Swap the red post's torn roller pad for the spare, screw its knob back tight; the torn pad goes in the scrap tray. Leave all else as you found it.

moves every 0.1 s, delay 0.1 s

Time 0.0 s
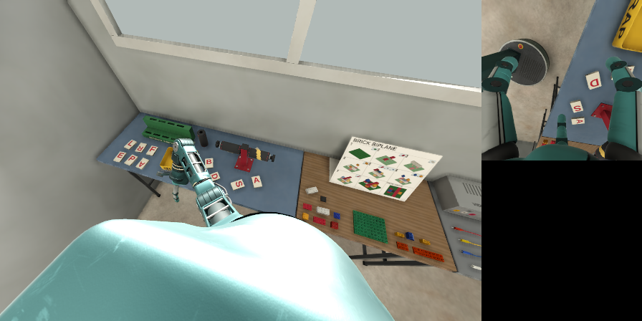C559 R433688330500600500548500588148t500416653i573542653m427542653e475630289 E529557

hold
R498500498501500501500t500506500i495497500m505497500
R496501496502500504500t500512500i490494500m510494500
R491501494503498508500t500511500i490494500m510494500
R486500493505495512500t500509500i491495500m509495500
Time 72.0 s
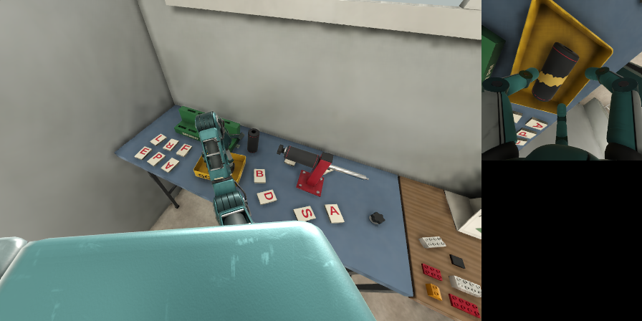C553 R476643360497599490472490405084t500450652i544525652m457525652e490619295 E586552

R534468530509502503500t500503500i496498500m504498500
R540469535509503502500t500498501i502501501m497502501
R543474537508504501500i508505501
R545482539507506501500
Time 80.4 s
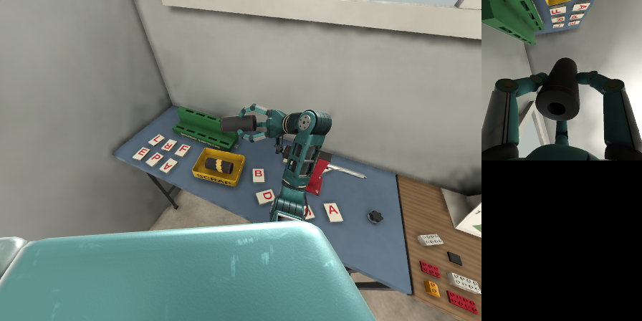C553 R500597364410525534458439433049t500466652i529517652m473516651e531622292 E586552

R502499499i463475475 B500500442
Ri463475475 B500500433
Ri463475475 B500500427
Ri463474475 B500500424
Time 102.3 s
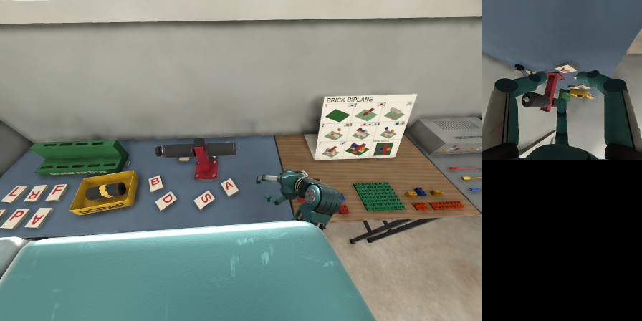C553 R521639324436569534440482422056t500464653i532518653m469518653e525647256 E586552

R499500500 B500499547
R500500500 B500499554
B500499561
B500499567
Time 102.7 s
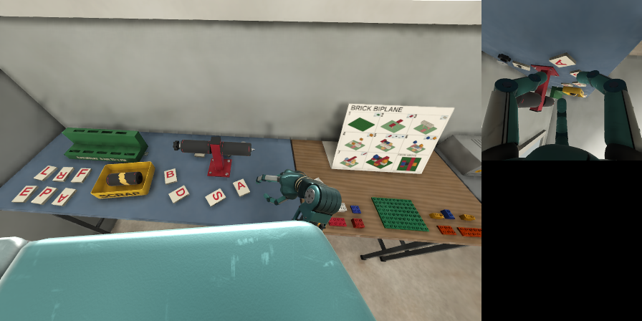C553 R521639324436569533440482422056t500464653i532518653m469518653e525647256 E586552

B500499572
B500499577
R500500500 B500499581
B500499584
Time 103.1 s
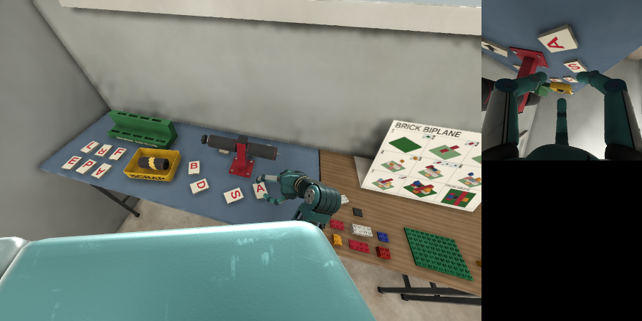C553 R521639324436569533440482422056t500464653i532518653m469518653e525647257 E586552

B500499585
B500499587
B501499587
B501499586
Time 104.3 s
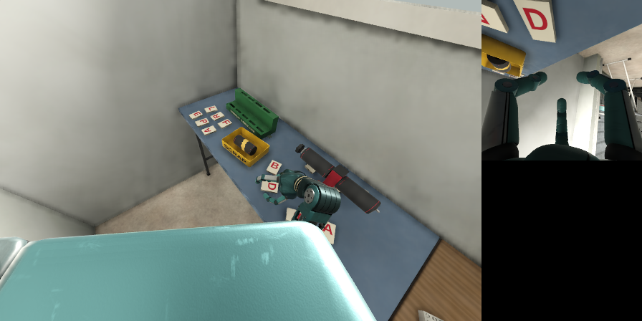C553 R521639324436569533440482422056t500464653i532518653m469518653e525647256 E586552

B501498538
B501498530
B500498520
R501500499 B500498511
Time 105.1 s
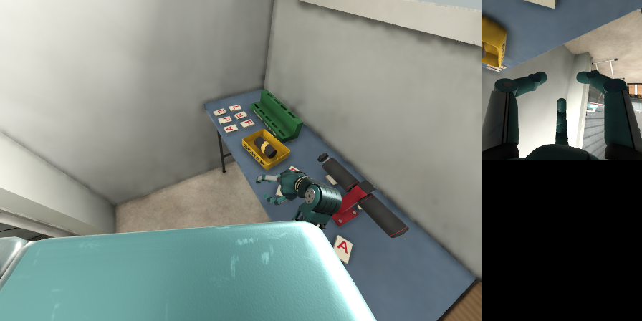C553 R521639324436569534440482422056t500464653i532518653m469518653e526647256 E586552

R512496502501502499500
R521490506502504498500
R529483511502506498500
R534477516502507498500
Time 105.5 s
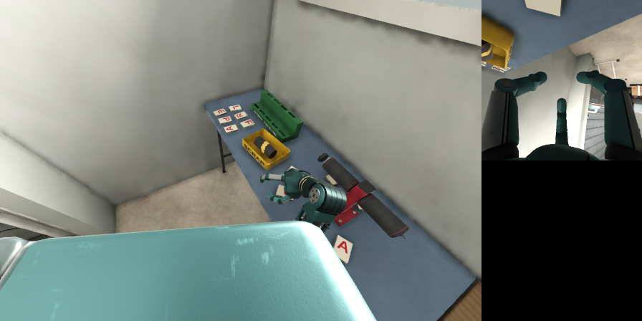C553 R526637325438570536438484424056t500464653i532518653m469518653e528646257 E586552

R535474518503507498500
R534472519503507498500
R533472518503507498500
R533472518503508498500
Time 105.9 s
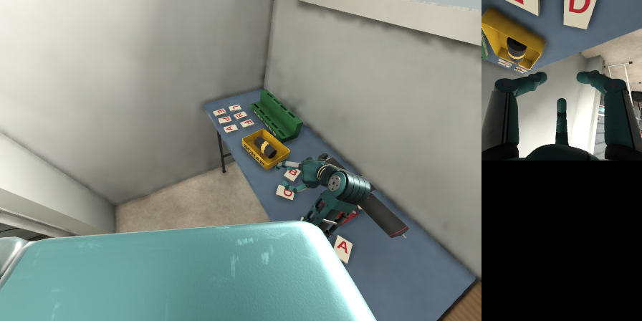C553 R540627332444570545430488430056t500464653i532518653m469518653e538640265 E586552

R534472518502508498500
R535472517502508498500
R535473516502509498500
R536473515502510499500
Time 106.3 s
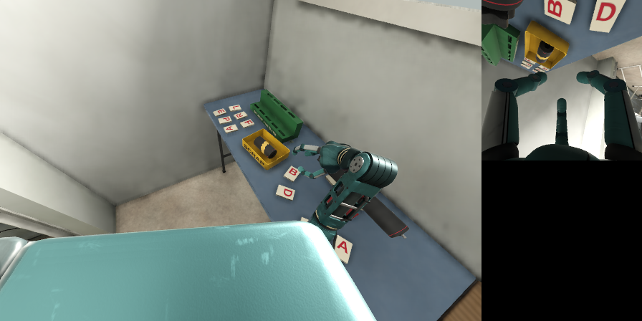C553 R555615340451570552423492437056t500464653i532518653m469518653e547631273 E586552

R536473514501510499500
R538474512500510499500
R538476511500510499500
R540477509500511500500
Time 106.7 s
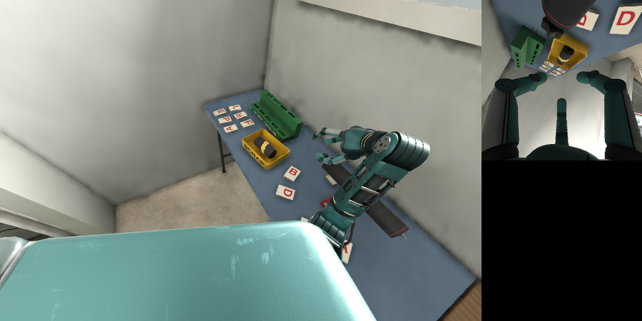C553 R572603347461570560414494450056t500464653i532518653m469518653e558618280 E586552

R541478506499513500500
R542480503498514501500
R543483500497514501500
R545487496496515502500
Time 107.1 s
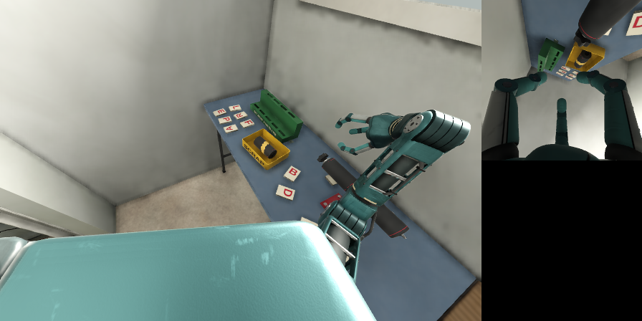C553 R588595349470570564407493464056t500464653i532518653m469518653e564610282 E586552

R545491492494517502500
R544496487493518503500
R542502483492518503500
R540508478490518504500
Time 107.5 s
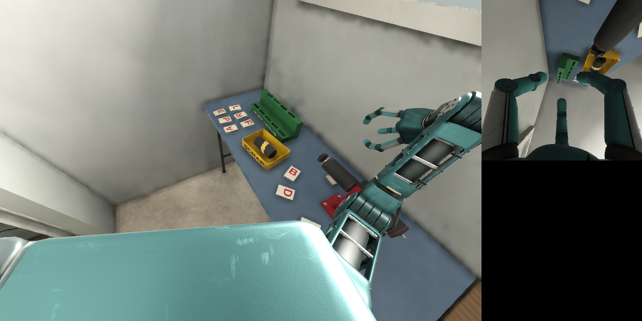C553 R607592346482575564402487487056t500464653i532518653m469518653e570600282 E586552

R537513475489518504500
R533518473489518504500
R529522472488518503500
R525525471488517503500
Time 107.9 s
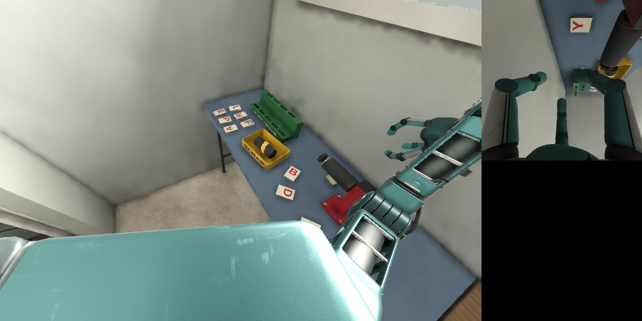C553 R623597336492583556403481515056t500464653i532518653m469518653e574595280 E586552

R522528471488516503500
R520531472488515503500
R518533472487515502500
R515535473488515502500
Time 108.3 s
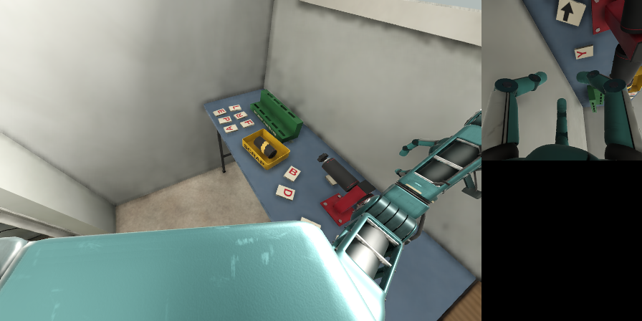C553 R633609324500591542410481540056t500464653i532518653m469518653e576595277 E586552

R513536474488514501500
R512538475488513501500
R510540477488513501500
R508541480489513500500
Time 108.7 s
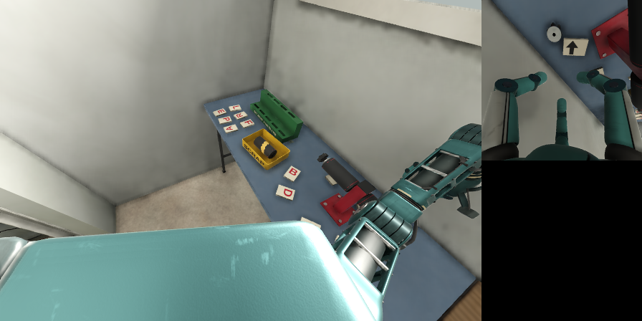C553 R639624312504597525421488560056t500464653i532518653m469518653e575599276 E586552

R506542483490512500500
R504542487491510500500
R503539490492509499500
R502530494495506499500
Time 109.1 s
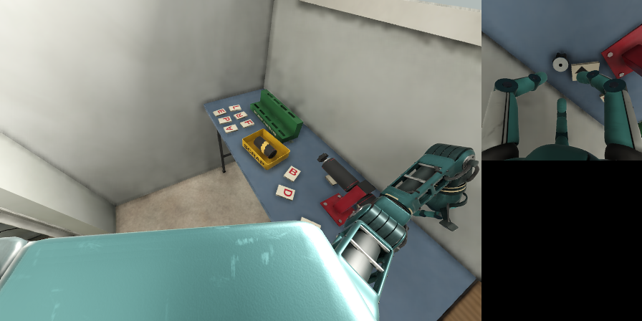C553 R641641304506599510432497574056t500464653i532518653m469518653e574602275 E586552

R501519498497504499500
R500508500
hold
hold
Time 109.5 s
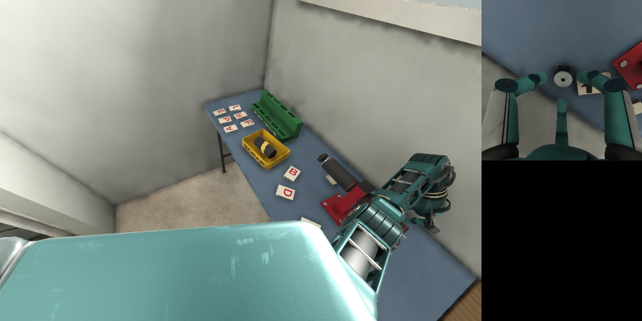C553 R642650303508600504437502578056t500464653i532518653m469518653e573602276 E586552

R500500500
hold
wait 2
R500503501499500501500t500502499i497498499m503498499
R500508502t500508498i490495497m510494497
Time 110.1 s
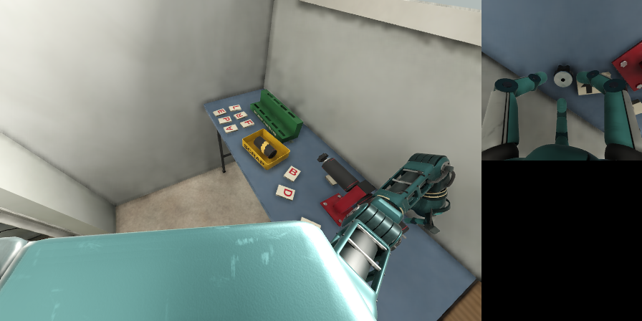C553 R642651303508600503437502578056t500464652i531518652m469518653e573602276 E586552

R500513503499501501500t500502500i498499500m502499500
R500516502t500507498i491495497m509495497
R500517501t500499501i501501501m498501501
R500517500t500503499i496497499m505497499
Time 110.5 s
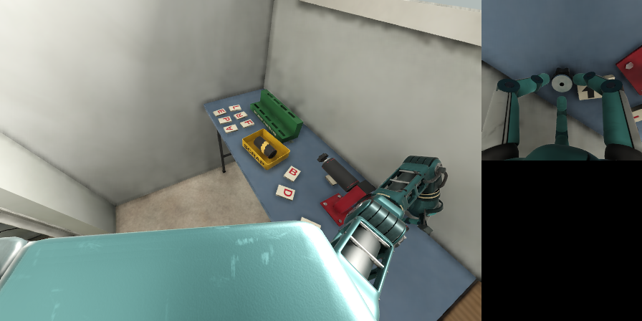C553 R642656303507600502438502578041t500470651i525514651m476514651e574600277 E586552

R500514500t500510497i488493496m512493496
R500511500t500503501i499499501m502499501
Rt500505502i500500502m500500502
Rt500500501i498499500m502499500
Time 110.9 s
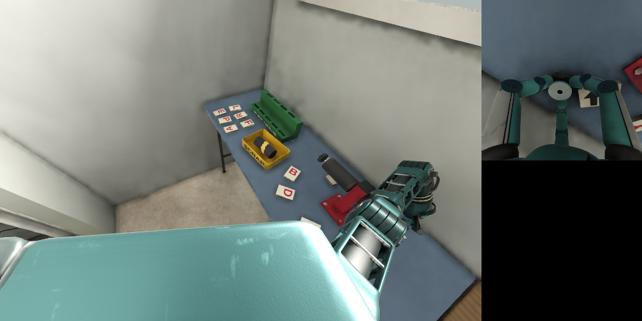C553 R642661304507600502438502578032t500474651i521512650m480511650e574600277 E586552

R500505500t500500499m504498499
Rt500503498i493496498m508495497
Ri494497499m507496498
hold
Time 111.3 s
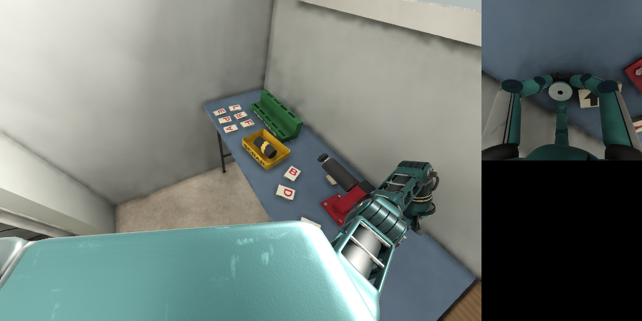C553 R642661304507600503438503579033t500474651i521512651m480512651e574599277 E586552

hold
R500504500499500501500
hold
hold
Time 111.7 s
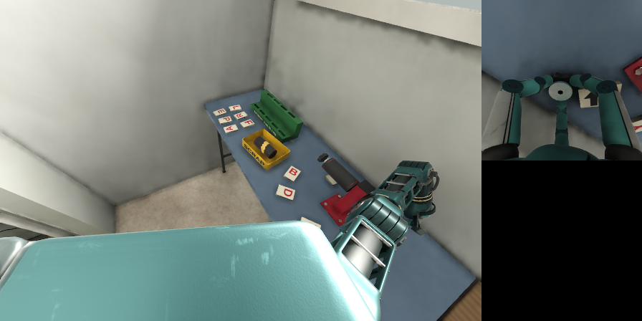C553 R642661304507600502438503579032t500474651i521512652m480512651e575599278 E586552

R499498499
R499492499
R500482500
R500474500t500504499i496498498m505497498
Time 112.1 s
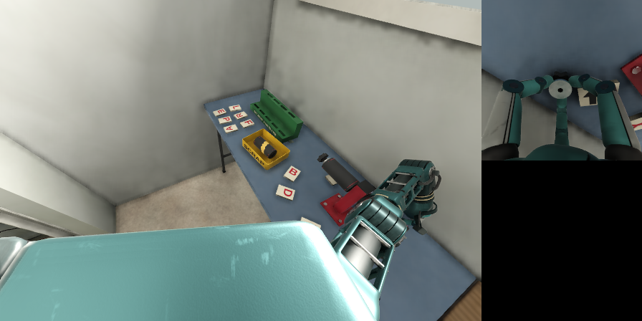C553 R642659303506600502438503579028t500475651i519511651m482510651e574599277 E586552

R499472500502500500500t500505499i496498499m506496498
R498474502504500501500t500506498i495497498m507495497
R495474510510500501500t500507497i493497497m509494496
R491470520516500501500t500508498i492496497m509494496
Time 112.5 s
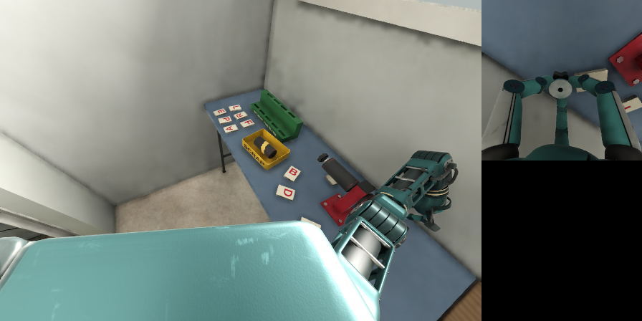C553 R641646306506599509438497578027t500476651i518511651m483510651e574600276 E586552

R485466530522499502500i493496497m509494496
R481462537525498503500t500507498m508494496
R478461541525497503500i494497498m508494496
R476462543525496504500m508494496
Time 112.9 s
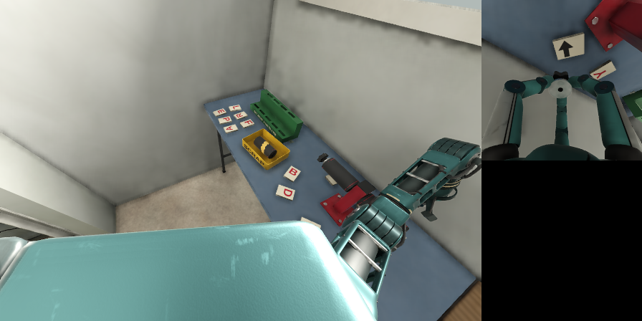C553 R635633318503593537437473573027t500476652i518510651m483510651e573603276 E586552

R475464544524496505500t500506497m507494496
R474465544524495506500i495497498m507494496
R472466544523495507500m507494496
R470467543523494508500m507494496
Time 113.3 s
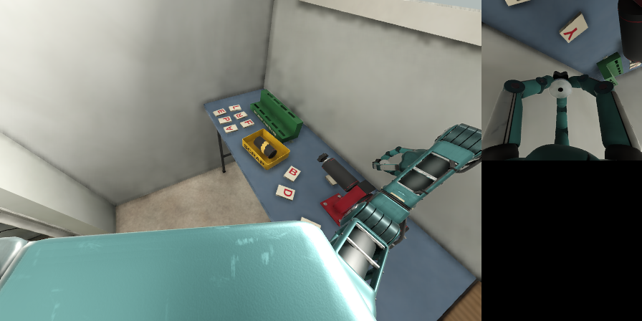C553 R624618337494575566436447555027t500476651i518510651m483510651e573602277 E586552

R468469543522494509500m507494496
R467470542521493511500m507494496
R464473542520493513500m507494496
R461475540519493514500m507494496
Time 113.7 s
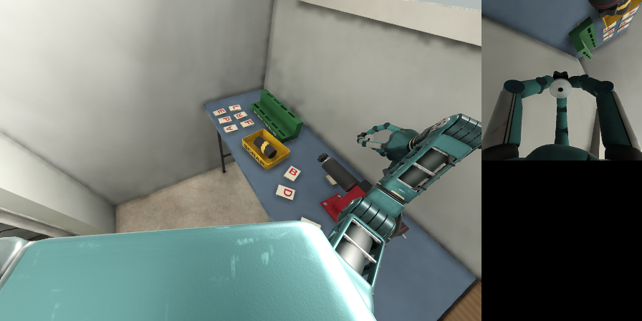C553 R610604356479551584441425530027t500476651i518510651m483510651e571602279 E586552

R455480537518493517500m507494496
R451485533515493520500i496497498m507493496
R446494525511494524500m507493496
R442502516507496527500m507493496
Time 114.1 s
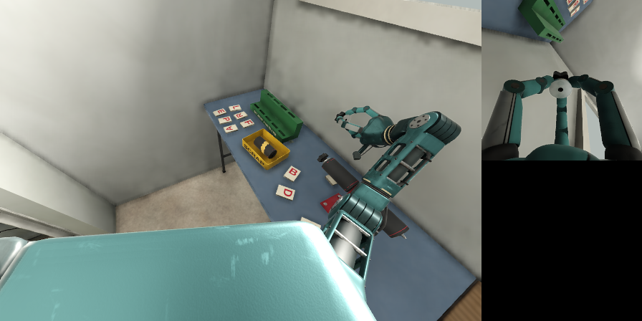C553 R590596371461522589461408506027t500476651i518510651m483510651e567603283 E586552

R441513504501500528500m507493496
R444521493497503528500m507493496
R447528483493505528500t500507498m507493496
R451532477491507527500i496497499m507493496
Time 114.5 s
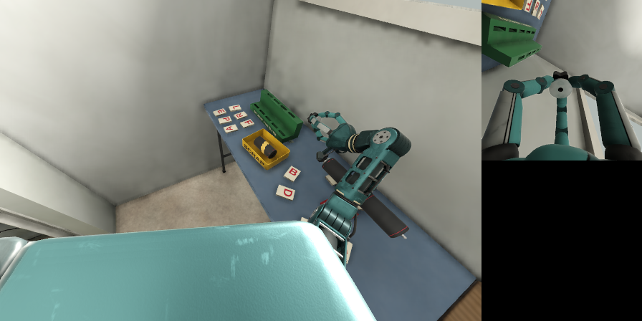C553 R566601371458505590500400506027t500476651i518510651m483510651e557617281 E586552

R454536473489510525500i496497499m507493496
R456538470487512523500t500506498i497497499m507493496
R458538468487513522500m507493496
R459538467487514521500m507493496
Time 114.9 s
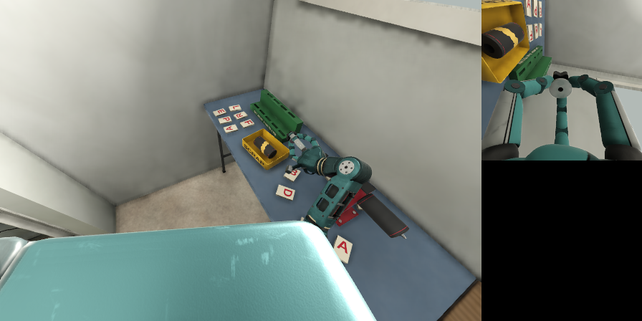C553 R548616360470508595536409519027t500476652i518510652m483510651e542635270 E586552

R459537467486515520500t500507497m507493496
R458536468485516519500m507493496
R455534471486517517500i497498499m507493496
R453531476487517516500m507492496
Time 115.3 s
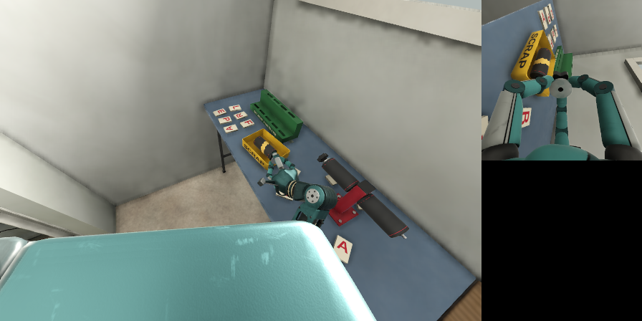C553 R531632347489521597565427523027t500476651i518510652m483510651e525648254 E586552

R455523483489514513500m507492496
R460515491492511510500m507492496
R471507498495508506500m507492496
R482503501498504503500m507492496
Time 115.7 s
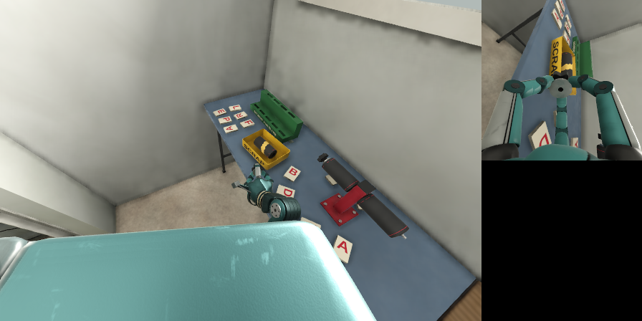C553 R513641341503534594580443518027t500476651i518510652m483510651e513652241 E586552

R492500502m507492496
R497500501500500501500m507492496
Rm507492496
R500500500m506492496
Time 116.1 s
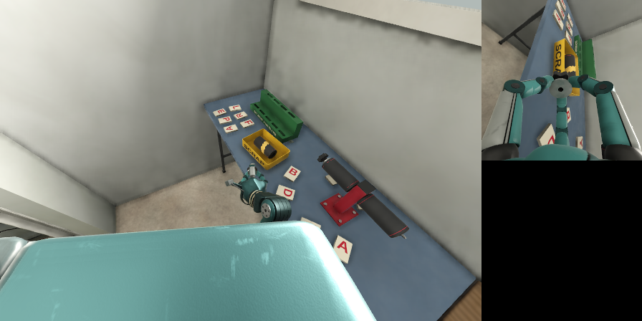C553 R510641341505535593581444517027t500476651i518510652m483510651e512652240 E586552

Ri498498499m506492496
Ri498498499m506492496 B500500496
Ri498498499m506492496 B500500489
Ri497498499m506492496 B500500480
Rm506492496 B500500472
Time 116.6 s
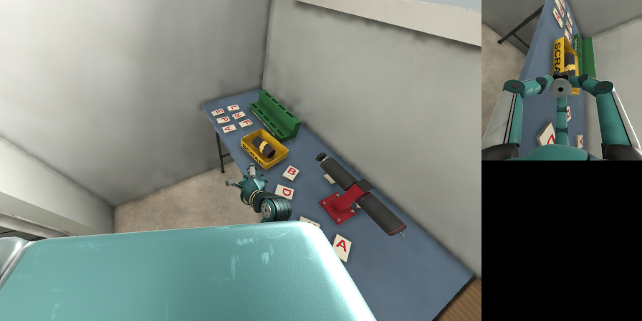C553 R510641341505535593581444517027t500476651i518511652m483510651e512652240 E586552

R501500499m506492496 B500500464
Rm506492496 B500500456
Rm506492496 B500500449
Ri498498499m506492496 B500500442
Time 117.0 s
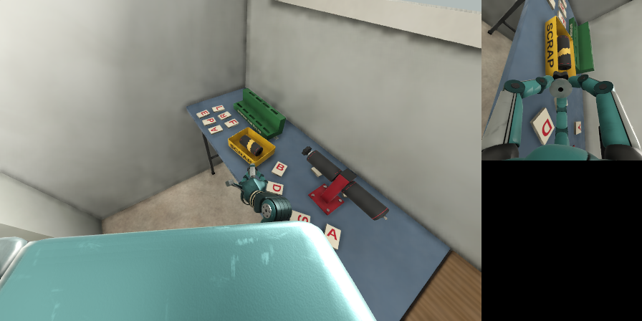C553 R510641341505535593581444517027t500476651i518511652m483510651e512652240 E586552

Ri498498499m506492496 B500500436
R501500500i498498499m506492496 B500500431
Ri498498499m506492496 B500500427
Ri498498499m506492496 B500500422
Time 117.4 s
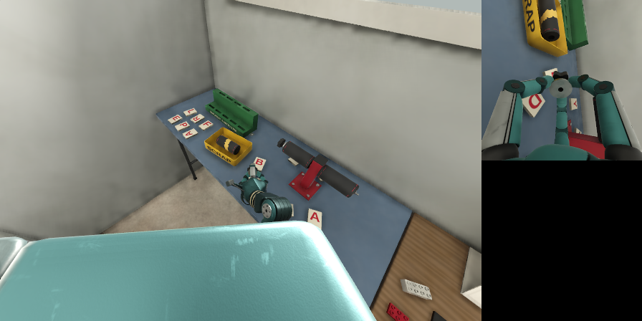C553 R510641341505535593581444517027t500476651i518511652m483510651e512652240 E586552

Ri498498499m506492496 B500500418
Ri498498499m506492496 B500500416
Ri498498499m506492496 B500500414
Ri498498499m506492496 B500500413
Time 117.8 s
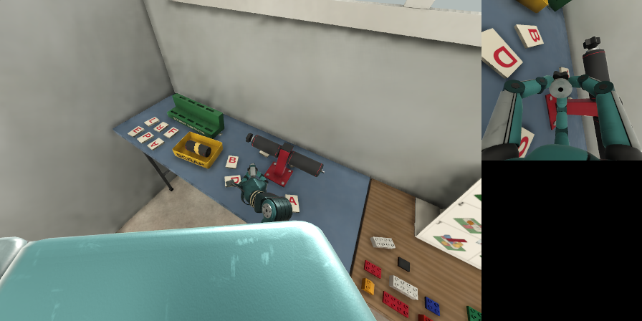C553 R510641341505535593581444517027t500476651i518511652m483510651e512652239 E586552

Ri498498499m506492496 B500500412
Ri498498499m506492496 B500500412
R500499500500501500500i498498499m506492496 B500500414
Ri498498499m506492496 B500500417
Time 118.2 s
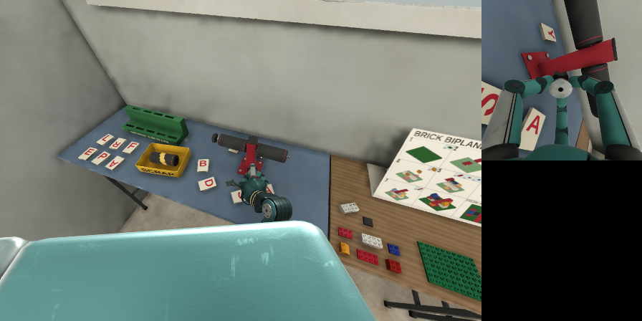C553 R510641341505535593582445517027t500476651i518511652m483510651e512652239 E586552

Ri498497499m506492496 B500500420
Ri498497499m506492496 B499500422
Ri498497499m506492496 B499500427
Ri498497499m506492496 B500500432
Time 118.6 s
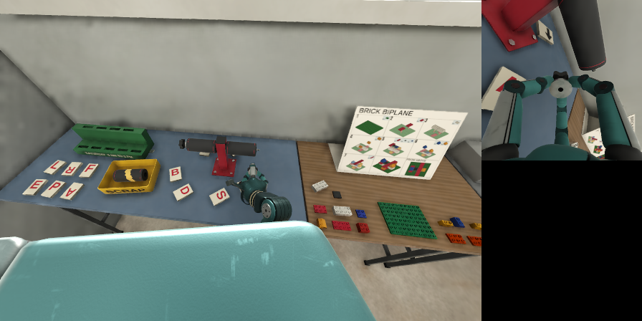C553 R510641341505535593582445516027t500476651i518511652m483510651e512652240 E586552

Ri498497499m506492496 B501500439
Ri498497499m506492496 B500500445
R500500500i498497499m506492496 B500500452
Ri498497499m506492496 B500500459
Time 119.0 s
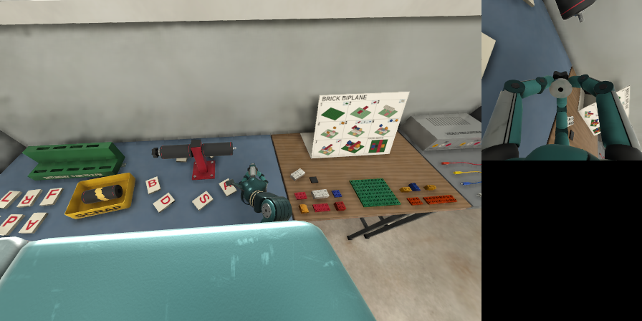C553 R510641341505535593582445516027t500476651i518511652m483510651e511652240 E586552

Ri498497499m506492496 B500500466
Ri498497499m506492496 B500500474
R499500500i498497499m506492496 B500500483
R499500500500499500500i498497499m506492496 B500500492
